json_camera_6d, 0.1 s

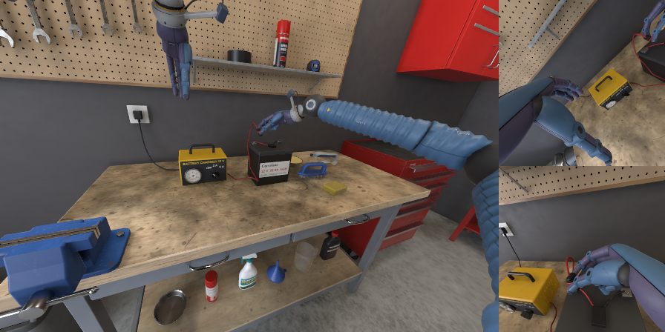R 54 -158 746, -80 59 13, -18 -43 88, 19, tips 14 25 145, 24 60 142, 6 59 142, -9 36 58. L -173 -194 449, -6 91 40, 35 40 -85, 116, tips 15 27 139, 23 -111 142, 6 -111 142, -10 -112 137. Camera 390, 6 -91 -40
{"right": {"position": [0.054, -0.158, 0.746], "rotation": [-0.577, -0.683, -0.448, -0.176, -0.432, 0.884], "gripper": 0.019, "thumb": [0.014, 0.025, 0.145], "index": [0.024, 0.060, 0.142], "middle": [0.006, 0.059, 0.142], "ring": [-0.009, 0.036, 0.058]}, "left": {"position": [-0.173, -0.194, 0.449], "rotation": [0.935, -0.090, 0.342, 0.349, 0.395, -0.850], "gripper": 0.116, "thumb": [0.015, 0.027, 0.139], "index": [0.023, -0.111, 0.142], "middle": [0.006, -0.111, 0.142], "ring": [-0.010, -0.112, 0.137]}}

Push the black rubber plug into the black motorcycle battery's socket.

{"right": {"position": [0.075, -0.154, 0.743], "rotation": [-0.439, -0.751, -0.493, -0.193, -0.457, 0.868], "gripper": 0.005, "thumb": [0.017, 0.049, 0.143], "index": [0.022, 0.048, 0.138], "middle": [0.005, 0.046, 0.136], "ring": [-0.009, 0.036, 0.058]}, "left": {"position": [-0.173, -0.193, 0.449], "rotation": [0.936, -0.091, 0.341, 0.348, 0.396, -0.850], "gripper": 0.116, "thumb": [0.015, 0.027, 0.139], "index": [0.023, -0.111, 0.142], "middle": [0.006, -0.111, 0.142], "ring": [-0.010, -0.112, 0.137]}}
